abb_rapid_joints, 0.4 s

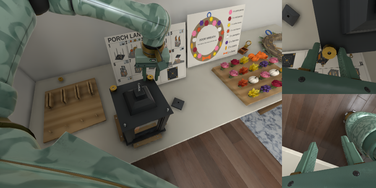R joints 94 94 -90 140 120 -105 -4, 300 -370 201, 1 0 -100, -99 12 0, 48. L joints 113 32 -111 105 125 -87 119, 468 129 204, 0 -1 -100, -41 91 -1, 36. Torso joints 308. Base. Head 24 55. Camera 143 29 573, 52 23 -82, 40 -92 0
T_ROB_R: MoveAbsJ [93.9,94.4,-90.1,139.9,119.5,-104.7,-4.4], vmax, fine, tool0;
T_ROB_R: g_MoveTo 48.2;
T_ROB_L: MoveAbsJ [113.0,31.8,-111.4,105.1,124.8,-87.1,119.4], vmax, fine, tool0;
T_ROB_L: g_MoveTo 36.4;
Set_torso [308.4];
Set_base [0.0,0.0,0.0];
Set_head [23.6,55.3];

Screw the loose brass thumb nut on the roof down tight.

T_ROB_L: MoveAbsJ [112.6,32.0,-110.7,105.3,124.9,-87.9,116.1], vmax, fine, tool0;
T_ROB_L: g_MoveTo 19.4;
Set_base [0.0,0.1,0.0];
Set_head [23.7,55.1];
